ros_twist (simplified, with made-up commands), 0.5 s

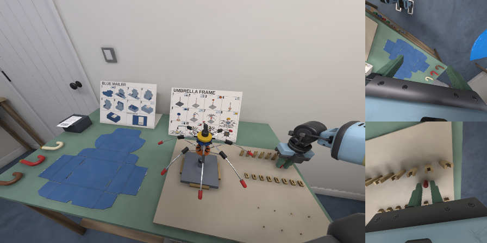R 422 -548 856, 0 1 -100, -37 -93 -1, 21. L 371 466 1292, 0 0 -100, 0 100 0, 110. Base. Head -12 36. Camera 186 -18 1358, 79 -17 -59, -21 -98 0

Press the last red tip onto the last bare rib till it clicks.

right_twist: {linear: {x: 0.001, y: 0.000, z: 0.001}, angular: {x: 0.00, y: 0.00, z: 0.00}}
right_gripper: {position: 0.014}
left_twist: {linear: {x: 0.000, y: 0.000, z: 0.000}, angular: {x: 0.00, y: 0.00, z: 0.00}}
left_gripper: {position: 0.110}
cmd_vel: {linear: {x: 0.000, y: 0.000}, angular: {z: 0.000}}
head: {pan: 0.00, tilt: 0.00}
